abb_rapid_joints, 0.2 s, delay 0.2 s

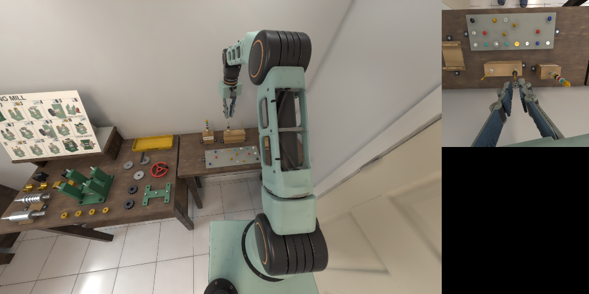R joints -3 44 7 71 -6 64 -9, 633 80 214, 1 0 -100, -34 94 0, 15. Torso joints 414. Base. Camera -5 134 734, 62 -1 -79, -2 -100 0
MoveAbsJ [-3.2,44.5,7.4,71.1,-5.7,64.4,-9.2], vmax, fine, tool0;
g_MoveTo 15.4;
Set_torso [414.3];
Set_base [0.0,0.0,0.0];

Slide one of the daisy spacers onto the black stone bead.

MoveAbsJ [-3.2,44.8,7.3,72.6,-5.8,62.6,-9.1], vmax, fine, tool0;
g_MoveTo 11.6;
Set_base [0.2,0.0,0.0];
